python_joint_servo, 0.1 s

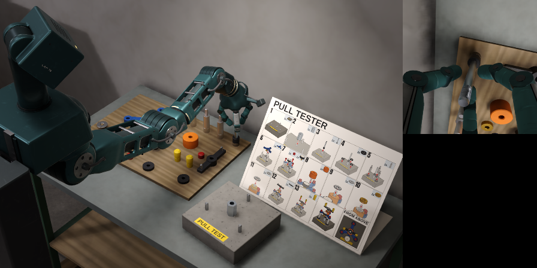R joints -4 63 41 -17 -59 -154, 762 26 100, 15 1 -99, -94 30 -14, 26, tips 0 -22 152, 18 11 152, -18 11 152. Torso joints 658. Base. Camera -526 -902 1271, 61 51 -61, 64 -77 -1
arm.servo_j([-0.078, 1.102, 0.710, -0.290, -1.022, -2.685])
arm.gripper.move(0.026)
arm.move_thumb(0.000, -0.022, 0.152)
arm.move_index(0.018, 0.011, 0.152)
arm.move_middle(-0.018, 0.011, 0.152)
torso.move(0.658)
base.move(0.000, 0.000, 0.000)

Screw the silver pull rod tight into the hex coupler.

arm.servo_j([-0.079, 1.093, 0.684, -0.298, -0.986, -2.672])
arm.move_middle(-0.019, 0.010, 0.152)
